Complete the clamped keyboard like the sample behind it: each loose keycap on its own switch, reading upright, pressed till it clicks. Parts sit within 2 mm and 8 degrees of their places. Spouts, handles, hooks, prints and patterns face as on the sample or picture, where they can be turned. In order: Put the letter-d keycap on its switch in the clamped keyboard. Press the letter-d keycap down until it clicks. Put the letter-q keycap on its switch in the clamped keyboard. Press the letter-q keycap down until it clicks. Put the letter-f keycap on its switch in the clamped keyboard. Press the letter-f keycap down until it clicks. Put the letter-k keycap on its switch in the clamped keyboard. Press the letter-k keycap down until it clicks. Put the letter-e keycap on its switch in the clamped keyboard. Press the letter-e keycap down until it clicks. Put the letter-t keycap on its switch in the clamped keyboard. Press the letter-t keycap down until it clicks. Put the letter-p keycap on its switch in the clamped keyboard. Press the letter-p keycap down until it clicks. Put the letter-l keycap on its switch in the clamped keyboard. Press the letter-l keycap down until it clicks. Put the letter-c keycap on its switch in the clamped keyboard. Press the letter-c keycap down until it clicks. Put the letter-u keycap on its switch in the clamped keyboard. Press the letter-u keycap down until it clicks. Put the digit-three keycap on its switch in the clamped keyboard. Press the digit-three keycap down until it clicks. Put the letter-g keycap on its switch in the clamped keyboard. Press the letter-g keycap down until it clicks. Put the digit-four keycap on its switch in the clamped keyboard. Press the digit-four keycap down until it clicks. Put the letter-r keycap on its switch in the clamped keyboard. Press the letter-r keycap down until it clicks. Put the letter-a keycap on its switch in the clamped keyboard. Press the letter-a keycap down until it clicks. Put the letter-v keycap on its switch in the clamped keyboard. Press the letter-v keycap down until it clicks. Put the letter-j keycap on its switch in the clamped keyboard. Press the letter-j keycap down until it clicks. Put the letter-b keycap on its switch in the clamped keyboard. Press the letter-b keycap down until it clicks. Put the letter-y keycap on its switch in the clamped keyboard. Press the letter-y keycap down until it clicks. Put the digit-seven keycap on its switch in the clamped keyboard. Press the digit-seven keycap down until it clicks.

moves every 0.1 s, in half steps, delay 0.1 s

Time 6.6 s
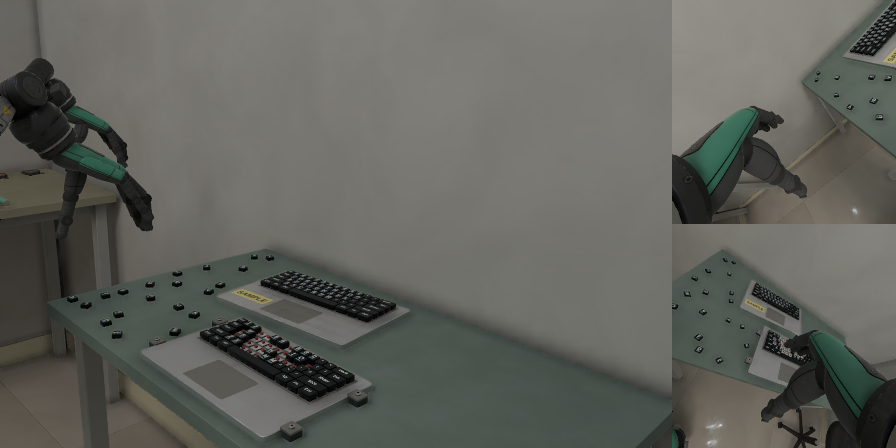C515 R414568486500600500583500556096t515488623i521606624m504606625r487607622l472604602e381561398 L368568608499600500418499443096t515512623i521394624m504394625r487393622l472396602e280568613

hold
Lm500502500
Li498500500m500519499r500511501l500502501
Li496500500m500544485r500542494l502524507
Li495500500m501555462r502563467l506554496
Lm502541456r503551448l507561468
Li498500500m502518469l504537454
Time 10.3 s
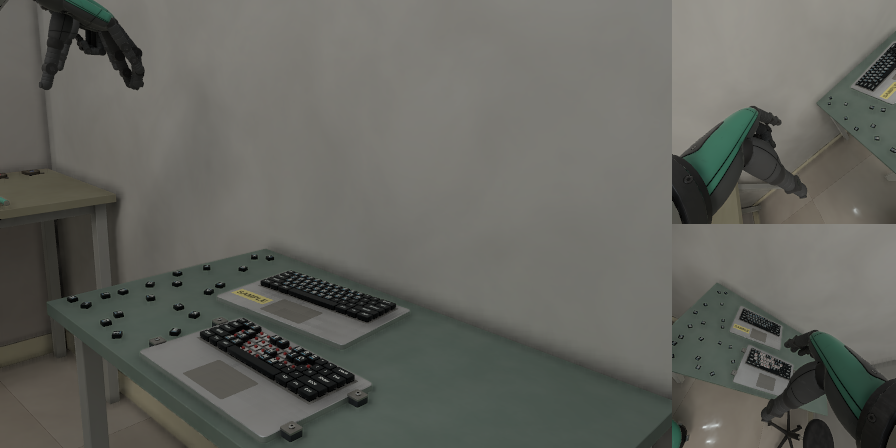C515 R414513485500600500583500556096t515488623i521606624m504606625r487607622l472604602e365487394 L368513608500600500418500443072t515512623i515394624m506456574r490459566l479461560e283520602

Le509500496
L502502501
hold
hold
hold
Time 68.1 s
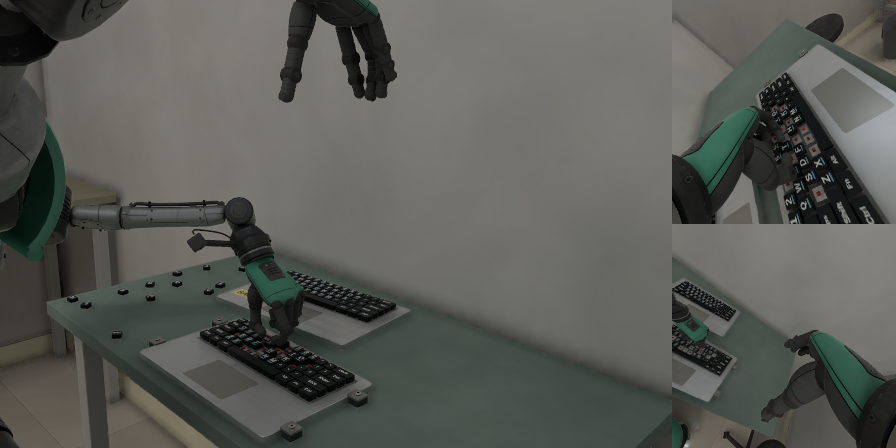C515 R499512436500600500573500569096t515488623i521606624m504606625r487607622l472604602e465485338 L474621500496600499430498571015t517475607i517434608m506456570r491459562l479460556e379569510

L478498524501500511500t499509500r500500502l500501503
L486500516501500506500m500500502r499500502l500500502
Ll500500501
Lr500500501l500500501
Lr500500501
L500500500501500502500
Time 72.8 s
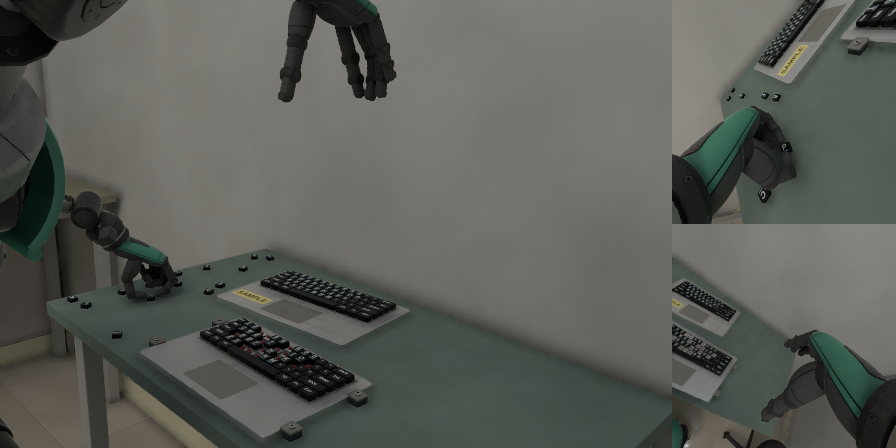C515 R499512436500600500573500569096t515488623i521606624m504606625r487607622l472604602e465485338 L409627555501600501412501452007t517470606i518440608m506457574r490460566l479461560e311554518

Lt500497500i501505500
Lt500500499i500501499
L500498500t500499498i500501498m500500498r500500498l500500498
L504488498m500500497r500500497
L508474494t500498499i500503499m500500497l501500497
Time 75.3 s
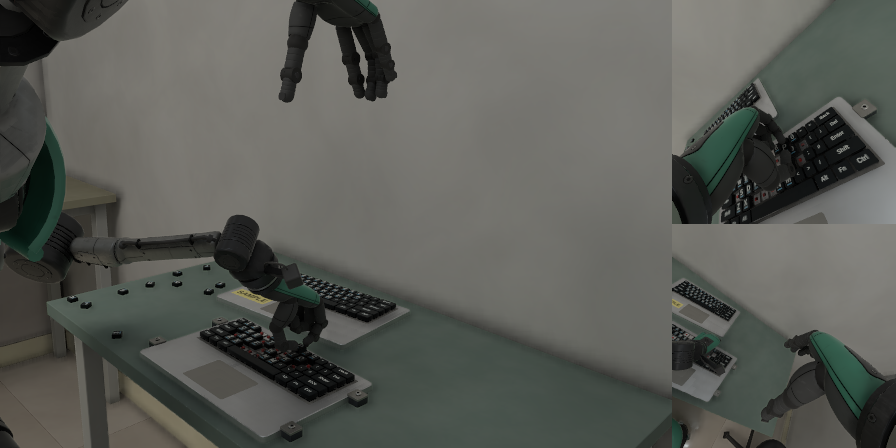C515 R499512436500600500573500569096t515488623i521606624m504606625r487607622l472604602e465485338 L491619482500600501427501431004t517468606i518441608m507456569r490459562l479461557e391577490

L504508496
hold
hold
hold
L500504500500494500500
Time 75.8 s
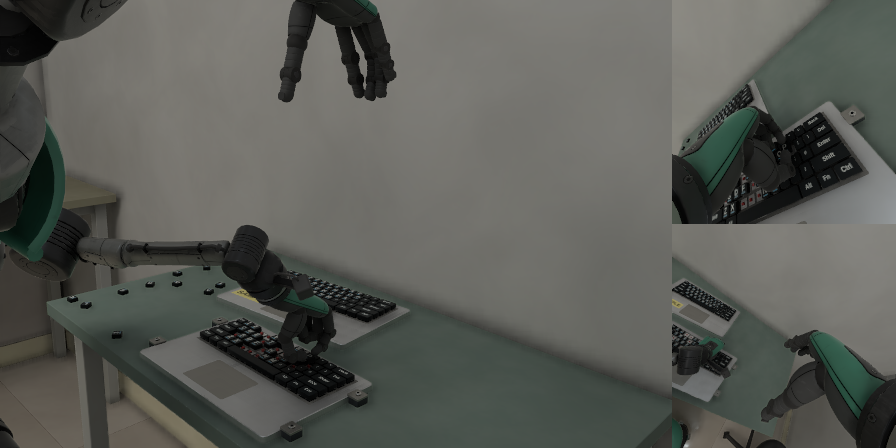C515 R499512436500600500573500569096t515488623i521606624m504606625r487607622l472604602e465485338 L492620481501600501428501431004t517468606i518441608m507456569r490459562l479461557e392577490

L500508500499488498500e506494499
L499512498e504492504
L500512500e504492507
L500508500
hold
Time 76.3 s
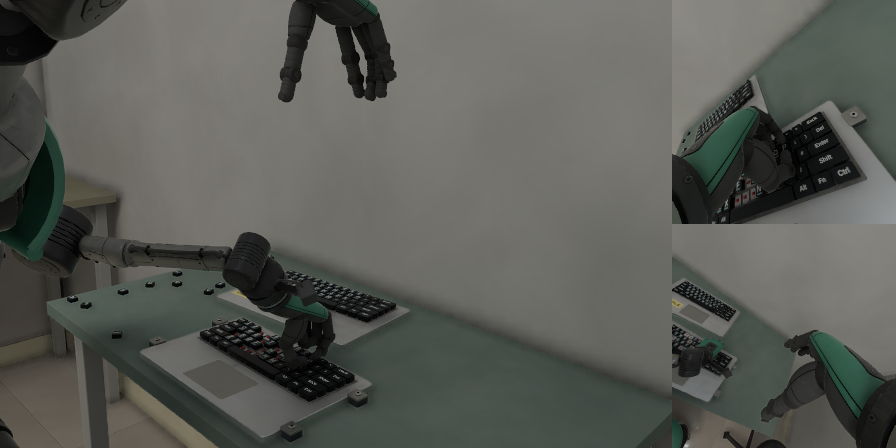C515 R499512436500600500573500569096t515488623i521606624m504606625r487607622l472604602e465485338 L492622481502600501432502427005t517468606i518441608m507456569r490459562l479461557e393575490

hold
Lt500499500r500500499
L500506500t500499500i500501500r500500499e503494505
Lt500501500i500499500r500500501e503492505
Lt500502500i500498500r500500501
L500500500t500503501i500498500
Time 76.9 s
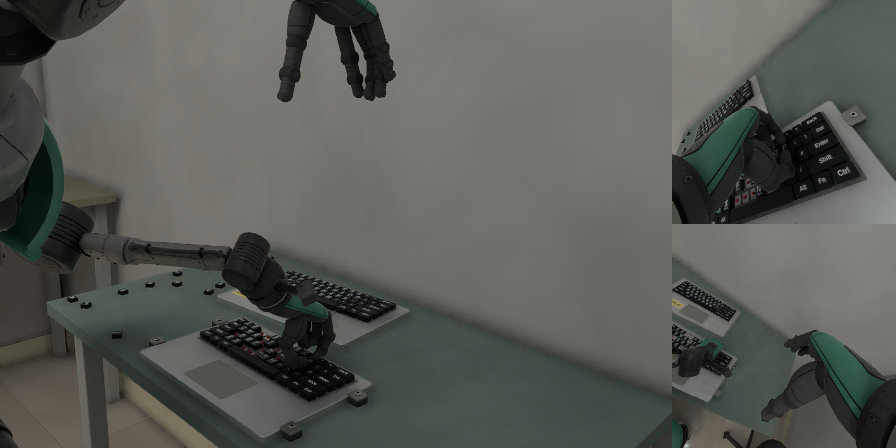C515 R499512436500600500573500569096t515488623i521606624m504606625r487607622l472604602e465485338 L492623481502600501432502427005t517468606i518441608m507456569r490459562l479461556e393574491

L497492499498500501500t500504501i499497500e503492510
L488488490494500501500t500507501i499492500m500500501l500500501e495494513
L480490481489500501500t499511499i498488500m500500503r500500502l500500502e487504511
L475494477487498502500t498511501i498485500m500500504e484512508
L475496477489498501500t499508500r500500502l500500502
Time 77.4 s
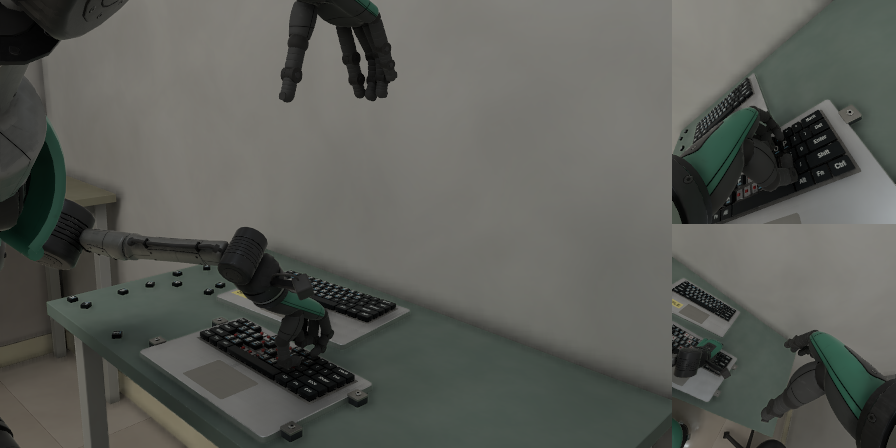C515 R499512436500600500573500569096t515488623i521606624m504606625r487607622l472604602e465485338 L489621478501600495432497427020t517478607i517430608m507457571r490459564l479461558e391574494

L486498485494500501500
L496500496m500500501r500501501
hold
hold
L498504496487500500500
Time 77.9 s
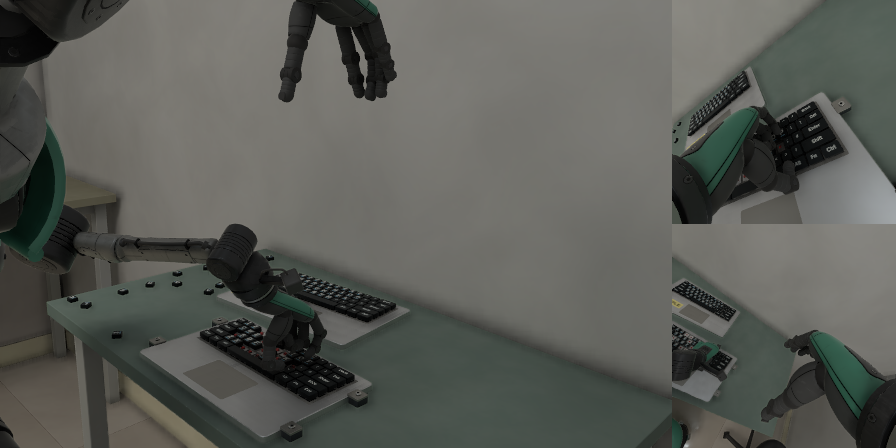C515 R499512436500600500573500569096t515488623i521606624m504606625r487607622l472604602e465486338 L487621475501600491432494427030t516484607i516422608m507457574r490460566l479461559e390575494

L497512495478498500500
L496526496485498501500
L496538496
L494538496
L493534495i499499504
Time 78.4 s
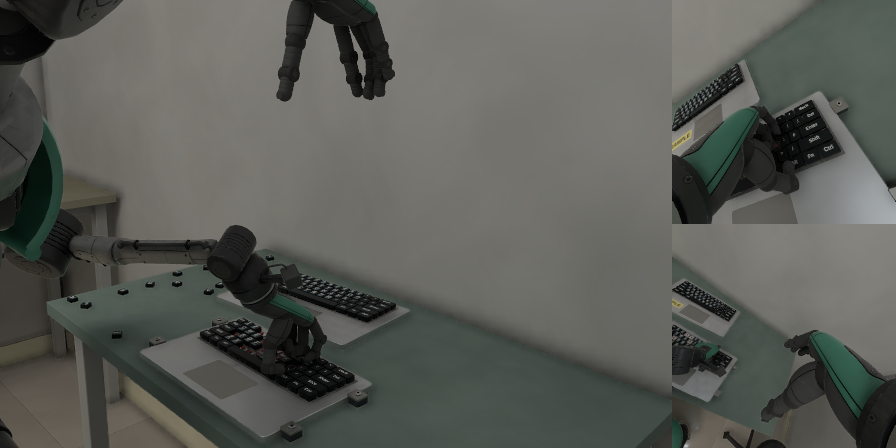C515 R498512436500600500573500569096t515488623i521606624m504606625r487607622l472604602e465485338 L487623475503598482433489427029t516484607i517423603m507457574r490460566l479461559e388577494

Li499499506
hold
L494528496t500498500i499501506
L496508497t500495499i500503504
L496486500495502507500
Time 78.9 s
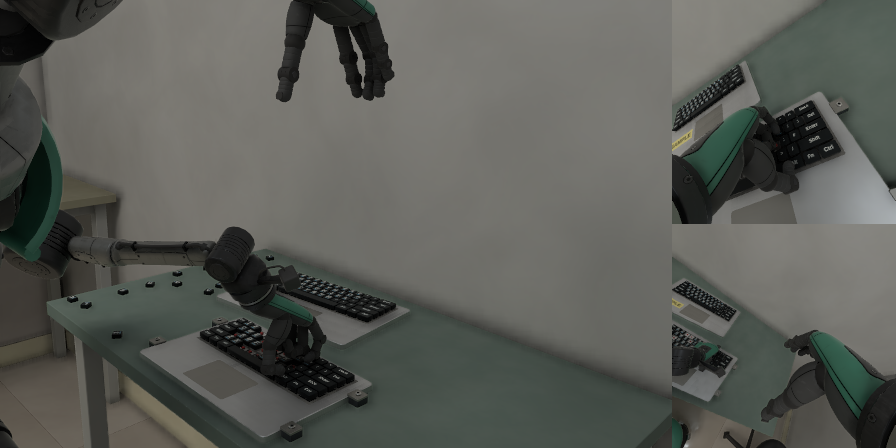C515 R499512436500600500573500569096t515488623i521606624m504606625r487607622l472604602e465486338 L487622475503598483433489427027t516482607i516424606m507457574r490460566l479461559e388577494

L491476504496506506500t500495500i500504502
L482472513499512503500i500505500
L458476527501528502500e457492548
L434480543503546501500t501499500e427492569
L415488558504560498500t501499500i500501500e398488579
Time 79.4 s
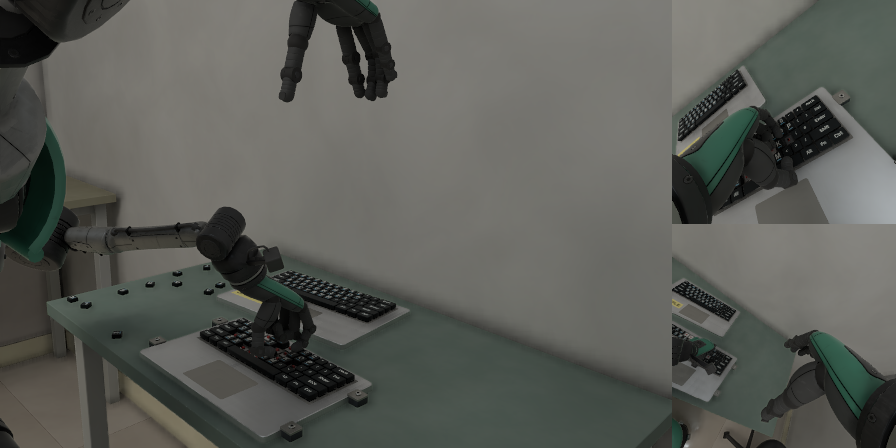C515 R499512436500600500573500569096t515488623i521606624m504606625r487607622l472604602e465486338 L478616480497598483420487442019t516477607i517430607m507457574r490460566l479461559e379576503

L400496565504568498500t500502500
L395498567505572497500t500500499i500502499m500500499r500499499l500500499
L395500567505574497500t500499500i500501500m499500500r500500501l500500501
L395500567503574496500t500498500i500502500r499500500l501500500
L395498567503572496500t500498500m500500498r500500498l500500499
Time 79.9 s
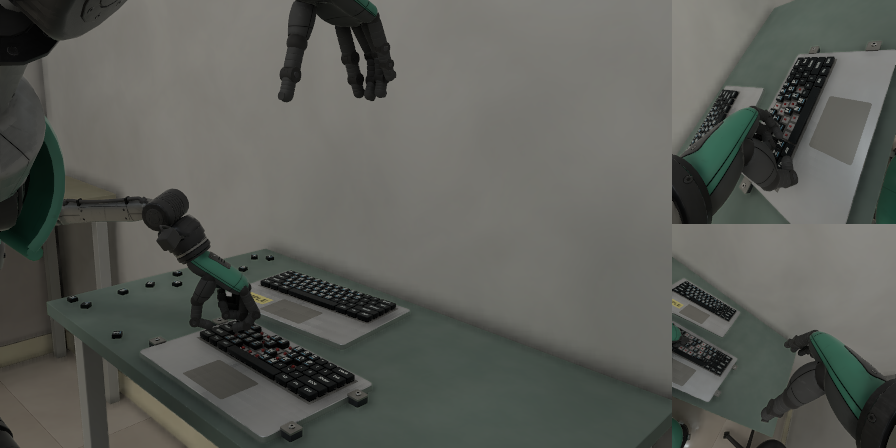C515 R499512436500600500573500569096t515488623i521606624m504606625r487607622l472604602e465485338 L451616498491599492400491503018t517476606i517431607m506457574r490460566l479461560e348568520

L395500567503572496500t500499500i500499500m500500501r500500501l501500500
L394500570500574496500r500500501l500500501
L394500570500574496500l500500501
L394498570500572496500
L393500568498572496500
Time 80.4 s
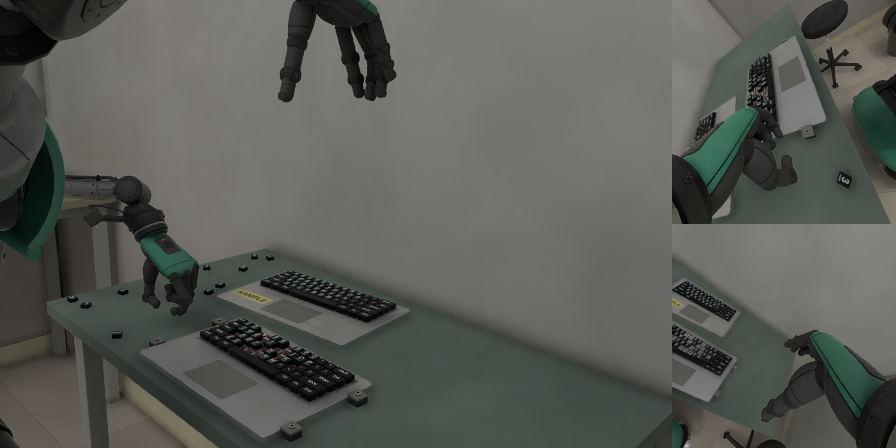C515 R499512436500600500573500569096t515488623i521606624m504606625r487607622l472604602e465485338 L422616517493600499423495563017t517475606i517430607m506457574r490460566l479461560e327557523

L393502568497574495500
L394500570497574495500
L394500570498572496500
L398506568496570497500e498486505
L402514564496568497500e505490506
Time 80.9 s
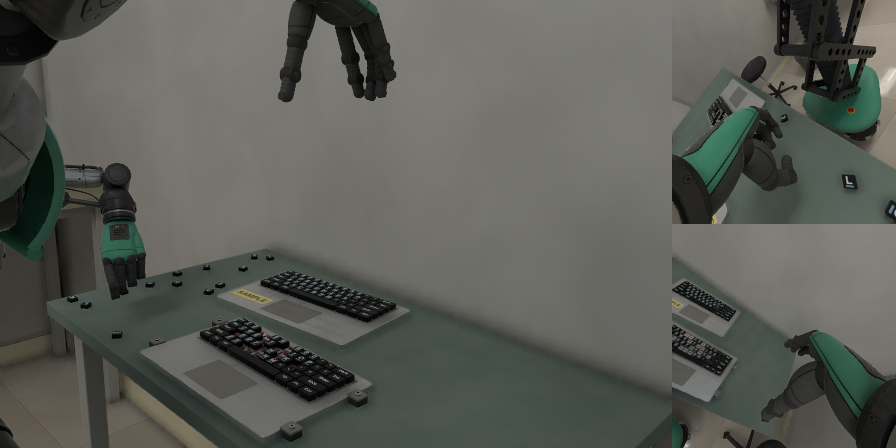C515 R499512436500600500573500569096t515488623i521606624m504606625r487607622l472604602e465486338 L395616535499600500478500598017t517475606i517430607m506457575r490460566l478461560e322552523

L423528551497554499500
L444540536498538501500
L469538519499522503500
L487528509
L495516503501502502500
